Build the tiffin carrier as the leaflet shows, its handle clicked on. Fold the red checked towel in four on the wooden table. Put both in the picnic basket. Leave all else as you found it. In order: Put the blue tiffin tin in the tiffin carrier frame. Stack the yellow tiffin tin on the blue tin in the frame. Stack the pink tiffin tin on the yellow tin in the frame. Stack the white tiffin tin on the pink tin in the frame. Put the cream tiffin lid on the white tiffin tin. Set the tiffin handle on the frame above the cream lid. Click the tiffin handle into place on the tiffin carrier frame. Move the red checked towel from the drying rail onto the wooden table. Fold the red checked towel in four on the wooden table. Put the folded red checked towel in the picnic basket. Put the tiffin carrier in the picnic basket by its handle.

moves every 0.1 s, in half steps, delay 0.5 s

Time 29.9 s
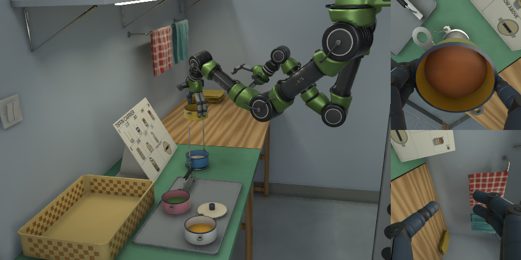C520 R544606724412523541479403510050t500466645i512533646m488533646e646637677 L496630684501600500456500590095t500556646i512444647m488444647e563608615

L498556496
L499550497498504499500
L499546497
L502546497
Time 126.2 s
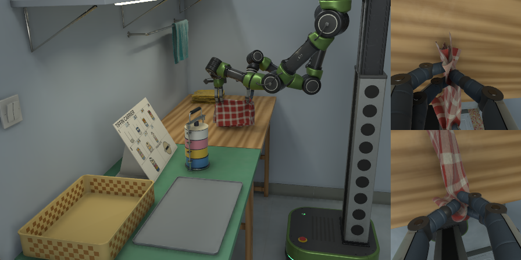C520 R567654803492598519532484594000t500498645i512510650m488521644e653636810 L530654812508599515525483595000t500499644i512480644m488490649e592614739

hold
hold
hold
hold
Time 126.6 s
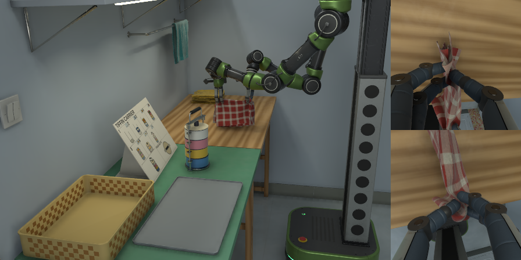C520 R567654803492598519532484594000t500498645i512510650m488521644e653636810 L530654812508599515525483595000t500499644i512480644m488490649e592614739

hold
hold
R506502516504498500500 L505500518504500500500
R513504539510498499500 L510502540510500499500
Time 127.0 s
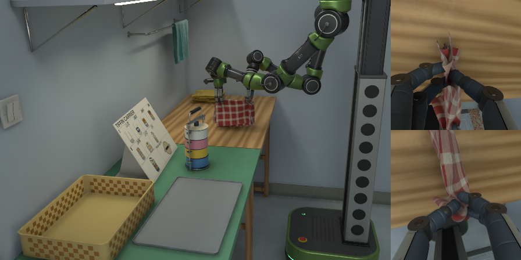C520 R567654803492598519532484594000t500498645i512510650m488521644e653636810 L530654812508599515525483595000t500499644i512480644m488490649e592614739

R521508571519498500500 L520506572519498500500
R527512591524500499500 L525512590524498499500
R524526582529500495500 L523526579529498499500
R515540550530500493500 L515540550530498498500
R500552496526502488500 L500554496529500495500
R489556448523504486500 L487558449526500493500
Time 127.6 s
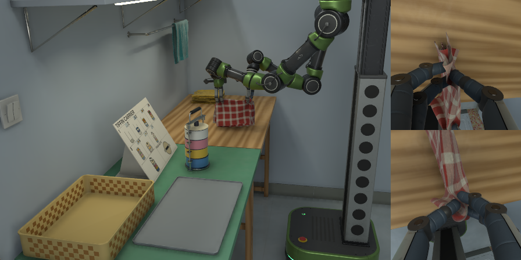C520 R568655807492597522531481593000t500498645i512510650m488521644e655637811 L530655816508598518525480595000t500499644i512480644m488490649e593613741

R478556415520506484500 L478558415523502491500
R475558401518506483500 L477556402520502491500
R475558401517506485500 L477558399519500493500
R477560402516506486500 L477560402519500496500
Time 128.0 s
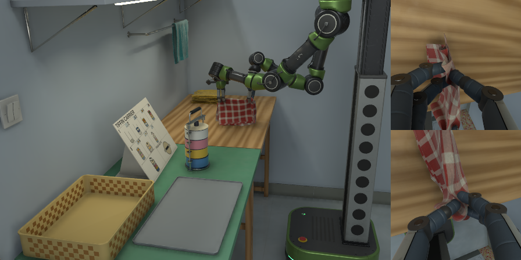C520 R571660820495593537530466589000t500498645i512510650m488521644e658637811 L534660829509594534524465591000t500499644i512480644m488490649e594614742

R479560403515504488500 L479562403518498497500
R481562404514502490500 L479562406517498499500
R481558412512502493500 L481558412517498499500
R482552420510502495500 L482550420514498500500
